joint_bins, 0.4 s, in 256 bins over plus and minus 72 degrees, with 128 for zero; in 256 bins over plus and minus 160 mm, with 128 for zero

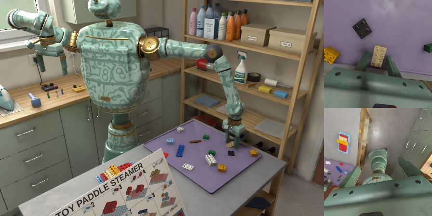R joints 126 25 -99 99 -96 111 -144, 403 -84 446, 0 0 -100, 0 -100 0, 110. L joints 51 97 -125 72 157 -30 -91, 68 696 20, 1 0 -100, -53 -85 0, 46. Torso joints 449. Base. Camera 1313 772 838, -83 -31 -45, -35 94 -1

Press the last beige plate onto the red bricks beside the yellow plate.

128 128 128 128 128 128 128 255 128 127 127 127 130 128 127 107 128 128 128 128
